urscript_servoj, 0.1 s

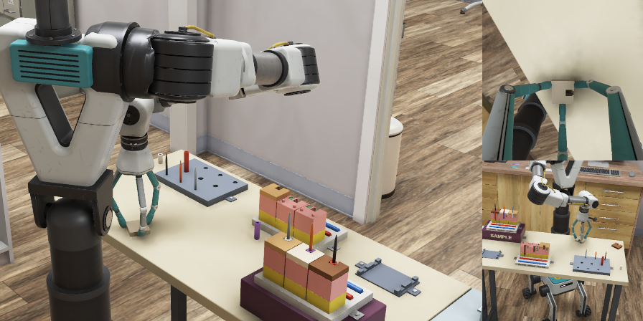R joints 76 28 -107 117 -113 75 2, 306 -22 14, 0 0 -100, 3 -100 0, 51, tips 0 -31 198, 27 17 199, -28 16 199. Torso joints 466. Base. Camera -1150 -524 902, 89 16 -42, 19 -98 3
servoj([1.3207, 0.4916, -1.8678, 2.0395, -1.9738, 1.3176, 0.0304])
rq_move(180)
set_thumb([0.000, -0.031, 0.198])
set_index([0.027, 0.017, 0.199])
set_middle([-0.028, 0.016, 0.199])
set_torso([0.466])
set_base([0.000, 0.000, 0.0000])

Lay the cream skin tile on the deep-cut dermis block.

servoj([1.3480, 0.5143, -1.8534, 2.0713, -1.9447, 1.3331, 0.0179])
rq_move(202)
set_thumb([0.000, -0.020, 0.196])
set_index([0.013, 0.006, 0.195])
set_middle([-0.014, 0.008, 0.195])
set_base([0.000, 0.000, 0.0001])
